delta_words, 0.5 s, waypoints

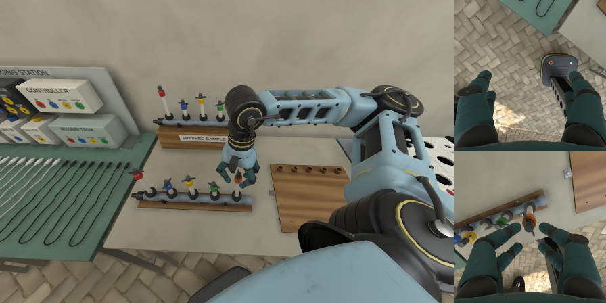R 30 378 253, -1 100 -2, 93 0 -38, 25, tips 19 -21 131, 19 21 131, -19 21 131, -19 -21 131. L -462 320 -24, 0 100 0, 87 0 49, 112, tips 19 66 131, 19 -66 131, -19 -66 131, -19 66 131. Base. Head -29 47. Camera 1388, 0 73 68, 100 0 0

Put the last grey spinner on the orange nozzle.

R right 100 up 66 away 26 tipaway 1 open 27t500483500i500517500m500517500r500483500 L right 0 B500500500 E500500
